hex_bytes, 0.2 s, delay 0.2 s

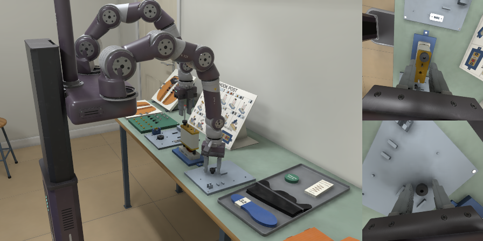R 136 711 1259, -1 100 0, -98 -1 20, 42. L 21 527 1467, -1 100 0, 88 1 48, 31. Base. Camera 742, 0 36 93, 100 -1 0

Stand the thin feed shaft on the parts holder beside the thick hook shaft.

8008008008008008008D67F5807809800800800B03800800800
